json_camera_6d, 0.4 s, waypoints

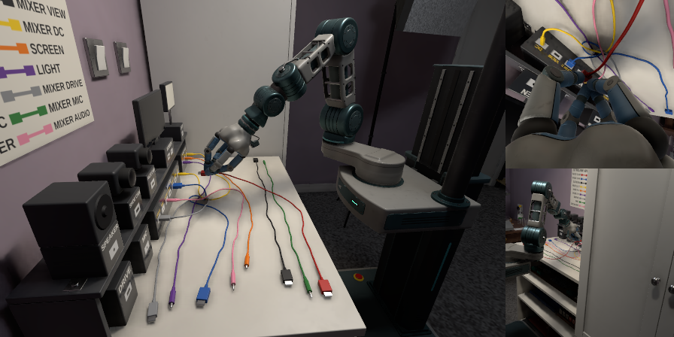R -127 1 769, -66 72 21, 8 35 -93, 17, tips 0 -25 157, 6 0 157, 0 11 160, -6 0 158. Base. Camera 430, 1 -92 -40
{"arm": {"position": [-0.127, 0.001, 0.769], "rotation": [0.748, 0.598, 0.289, 0.084, 0.347, -0.934], "gripper": 0.017, "thumb": [0.000, -0.025, 0.157], "index": [0.006, 0.000, 0.157], "middle": [0.000, 0.011, 0.160], "ring": [-0.006, 0.000, 0.158]}, "base": [0.000, 0.000, 0.000]}

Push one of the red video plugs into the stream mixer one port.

{"arm": {"position": [-0.189, 0.058, 0.766], "rotation": [0.745, 0.593, 0.304, 0.103, 0.348, -0.932], "gripper": 0.002, "thumb": [0.000, 0.011, 0.133], "index": [-0.041, 0.000, 0.108], "middle": [0.000, -0.041, 0.106], "ring": [0.042, 0.000, 0.107]}, "base": [0.000, 0.000, 0.000]}
